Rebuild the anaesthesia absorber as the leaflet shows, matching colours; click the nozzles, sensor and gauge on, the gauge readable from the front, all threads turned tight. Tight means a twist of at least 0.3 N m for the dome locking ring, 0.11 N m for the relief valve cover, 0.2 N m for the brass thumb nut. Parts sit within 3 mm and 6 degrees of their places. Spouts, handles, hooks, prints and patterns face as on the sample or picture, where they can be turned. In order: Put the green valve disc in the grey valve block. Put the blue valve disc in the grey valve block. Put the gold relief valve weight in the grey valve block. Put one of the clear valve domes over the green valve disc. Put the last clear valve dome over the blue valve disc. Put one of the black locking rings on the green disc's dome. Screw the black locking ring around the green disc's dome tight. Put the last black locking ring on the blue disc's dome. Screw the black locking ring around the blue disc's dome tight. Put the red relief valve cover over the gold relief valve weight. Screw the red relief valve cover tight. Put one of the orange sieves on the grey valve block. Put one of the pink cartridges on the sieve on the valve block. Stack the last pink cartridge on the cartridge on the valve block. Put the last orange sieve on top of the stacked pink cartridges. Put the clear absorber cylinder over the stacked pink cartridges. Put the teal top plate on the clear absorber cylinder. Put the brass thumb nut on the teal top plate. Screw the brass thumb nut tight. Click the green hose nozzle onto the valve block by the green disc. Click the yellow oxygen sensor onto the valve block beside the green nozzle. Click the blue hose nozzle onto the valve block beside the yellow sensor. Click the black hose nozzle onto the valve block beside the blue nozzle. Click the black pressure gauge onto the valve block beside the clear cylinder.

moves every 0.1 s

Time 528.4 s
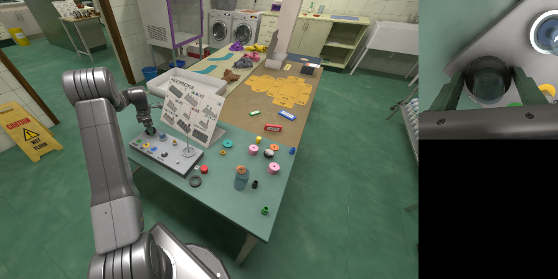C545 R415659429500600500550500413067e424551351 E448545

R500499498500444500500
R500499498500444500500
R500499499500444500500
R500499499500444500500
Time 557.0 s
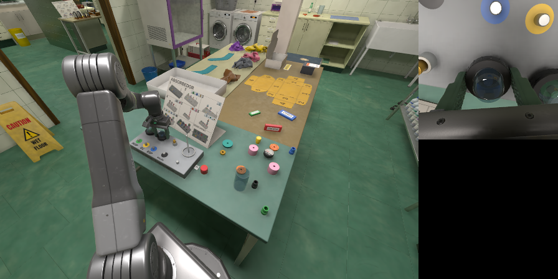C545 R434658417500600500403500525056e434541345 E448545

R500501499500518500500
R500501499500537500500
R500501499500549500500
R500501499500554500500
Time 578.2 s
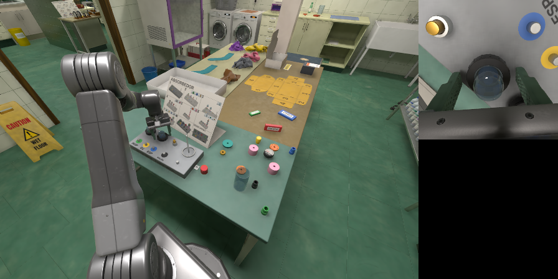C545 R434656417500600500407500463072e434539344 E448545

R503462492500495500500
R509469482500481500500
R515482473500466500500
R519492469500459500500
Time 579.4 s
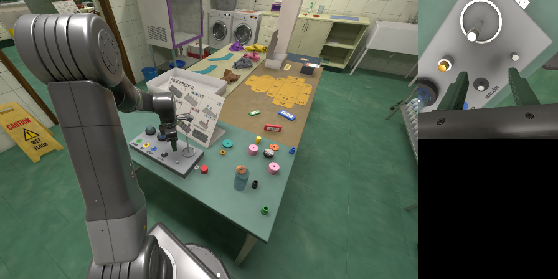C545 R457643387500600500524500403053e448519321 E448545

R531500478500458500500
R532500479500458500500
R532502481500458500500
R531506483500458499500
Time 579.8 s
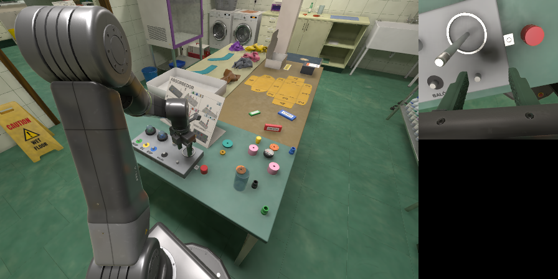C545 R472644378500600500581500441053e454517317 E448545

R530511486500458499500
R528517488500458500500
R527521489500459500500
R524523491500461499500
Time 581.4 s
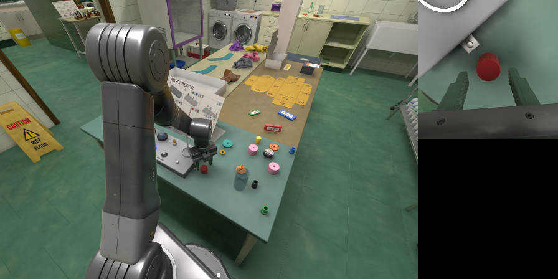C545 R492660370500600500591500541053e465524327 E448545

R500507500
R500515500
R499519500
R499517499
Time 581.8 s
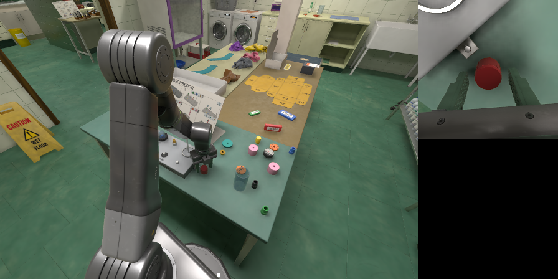C545 R492665370500600500591500541053e466527331 E448545

R499510499
R500503499
hold
R500499500500500500460
R499500500500500500460
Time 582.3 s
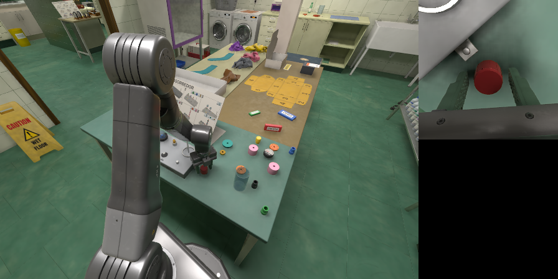C545 R492668370500600500591500541053e466528333 E448545

R499500499500500500460
hold
R500499499501500500460
R500499500500500500490
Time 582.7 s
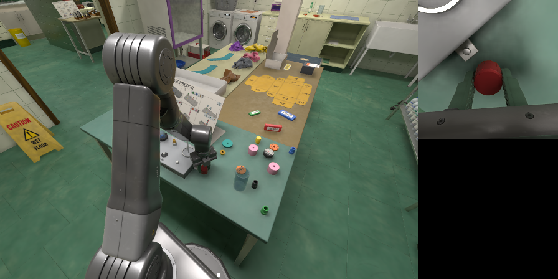C545 R491668370500600500591500541035e466528333 E448545

R500499500500500500490
R500500499500500500490
hold
R499499499
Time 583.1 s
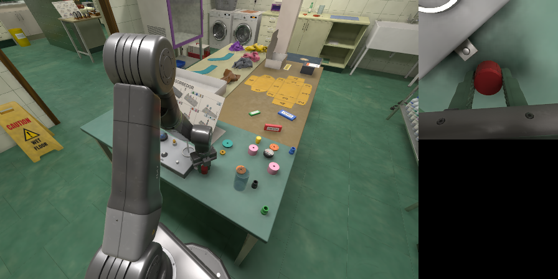C545 R492668370500600500591500541034e467528333 E448545

hold
hold
hold
R499491500
R497482499500497500500
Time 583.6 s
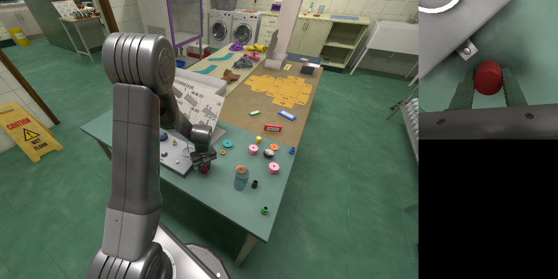C545 R491667370500600500591500541034e466528332 E448545

R492472499500486500500
R486466499500475500500
R480465500500466500500
R476467501500461500500
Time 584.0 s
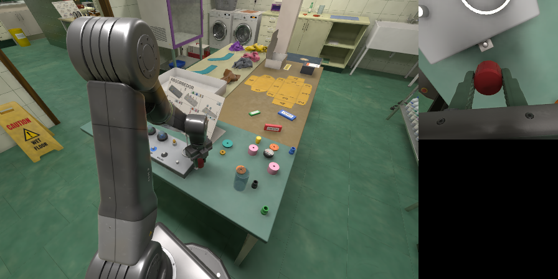C545 R487656370500600500578500563034e461520322 E448545

R472471503500459500500
R469476505500458500500
R466485509500458501500
R464493514500459501500
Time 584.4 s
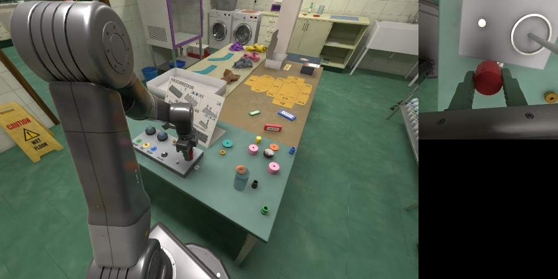C545 R475644372500600500528500596034e454516315 E448545

R465498519500459500500
R467499523500458500500
R472499528500458500500
R476499532500459501500
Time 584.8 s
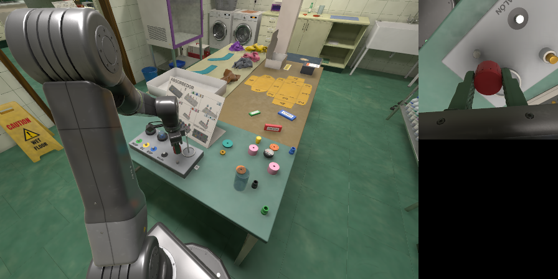C545 R460643383500600500459501591034e448518319 E448545

R481500535500459501500
R486501537501459501500
R490503535501461500500
R493505530501465500500
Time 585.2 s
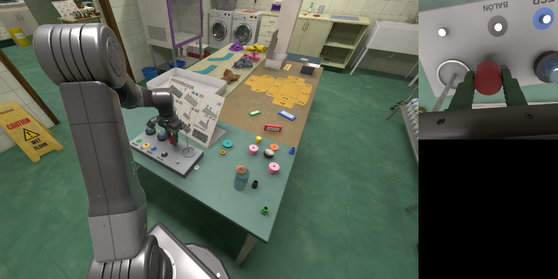C545 R453644399500600499415500553034e445525329 E448545

R496507523501473500500
R499508515500482500500
R500505507500491500500
hold
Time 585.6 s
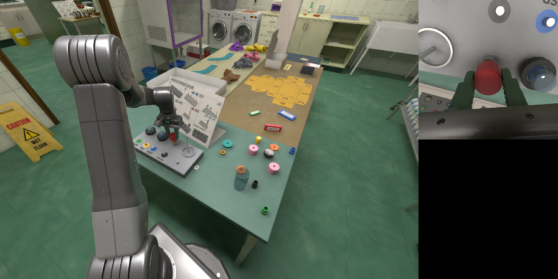C545 R452647406500600499403500526034e444530335 E448545

hold
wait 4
R500499498
hold
hold
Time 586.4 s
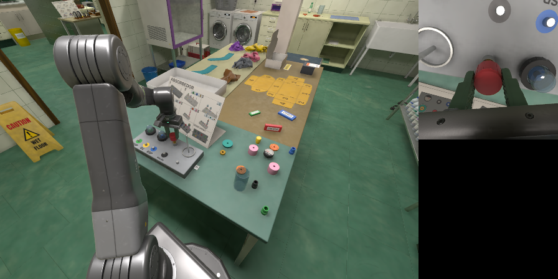C545 R452647406500600500403500526034e444529335 E448545

hold
R500507499
R500515499
R500516499
R500511499501500500500
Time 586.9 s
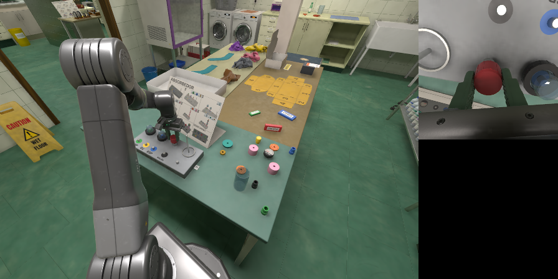C545 R452652406500600499403500526034e444532338 E448545

hold
R500501499
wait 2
R500498498
R501497498
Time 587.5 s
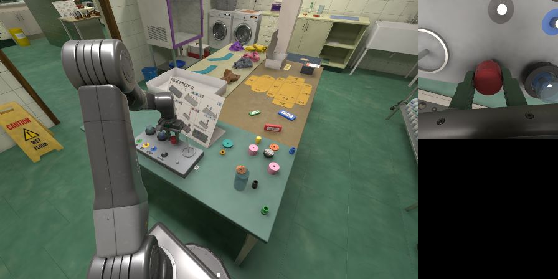C545 R452653406500600500403500526034e444532338 E448545

R501498499
R500502499
hold
hold
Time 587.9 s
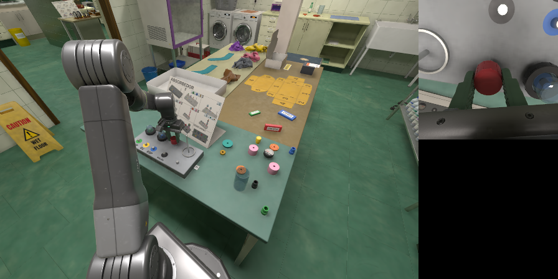C545 R452654406500600500403500526034e444532338 E448545

hold
R500501499
R500503499
hold
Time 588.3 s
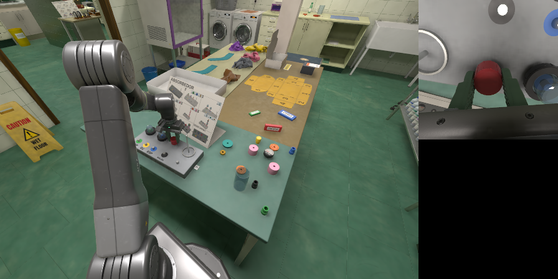C545 R452655406500600500403500526035e444533339 E448545

hold
R500500499
R500501499
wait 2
R500501499500521500500
R500501499500542500500
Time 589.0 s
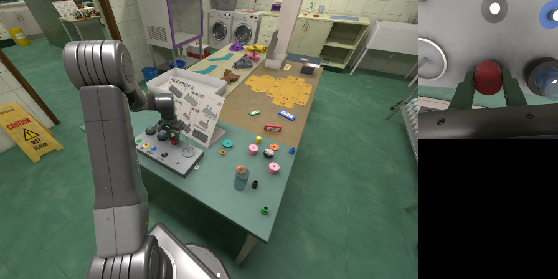C545 R452655406500600500411500545034e444533339 E448545

R501501499500552500500
R501501499500555500500
R501501499500557500500
R501501499500557500500
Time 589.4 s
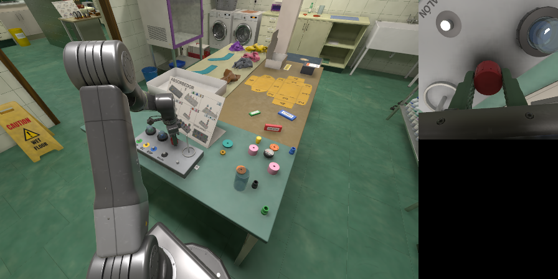C545 R452655406500600500470500595034e444533339 E448545

R501501499500557500500
R501501499500557500500
R501501498500557500500
R501501498500557500500
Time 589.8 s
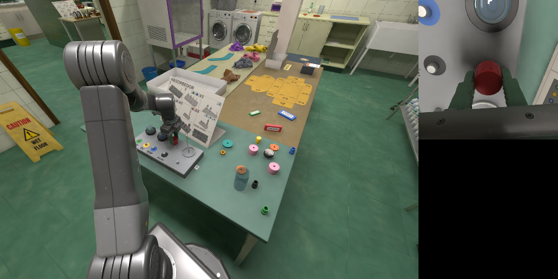C545 R452655406500600500550500586034e444533339 E448545

R500501498500557500500
R500501498500557500500
R500501498500557500500
R501501498500557500500
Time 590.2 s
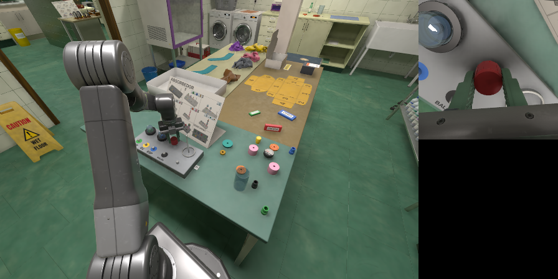C545 R452655406500600500595500531034e444533339 E448545

R501501498500557500500
R500501498500557500500
R500501498500557500500
R500501498500557500500
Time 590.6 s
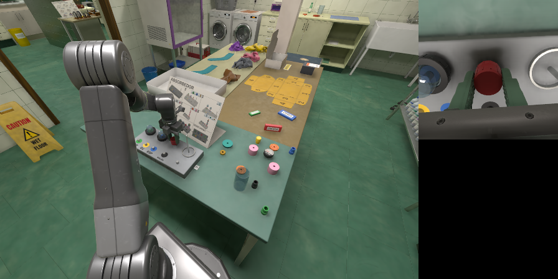C545 R452655406500600500582500442034e444533339 E448545

R500501498500557500500
R500501498500557500500
R500501498500557500500
R500501499500557500500
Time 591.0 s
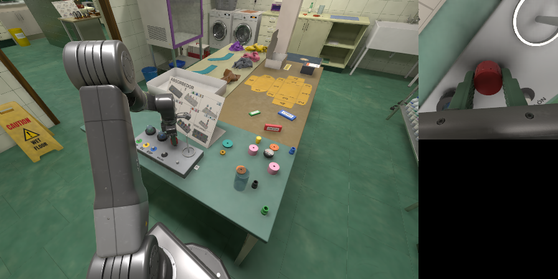C545 R452655406500600500512500401034e444533339 E448545

R500501499500557500500
R500501499500557500500
R500501499500557500500
R500501499500556500500
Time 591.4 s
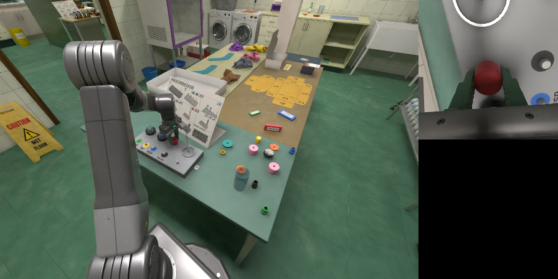C545 R452655406500600500443500418034e444533339 E448545

R500501499500554500500
R500501499500549500500
R500501499500531500500
R500501499500512500500
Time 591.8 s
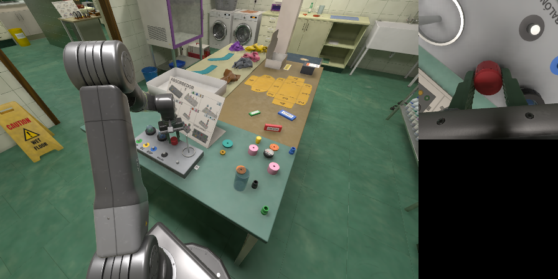C545 R452655406500600500404500470034e444533339 E448545

hold
hold
R500501499500501500511
hold
R500501499500500500500
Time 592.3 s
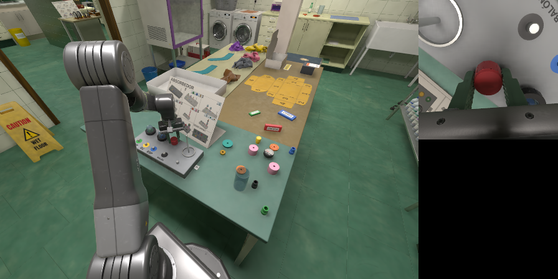C545 R452655406500600500404500472044e444533339 E448545

hold
R500499499500496500500
R500497498500477500500
R500497498500456500500
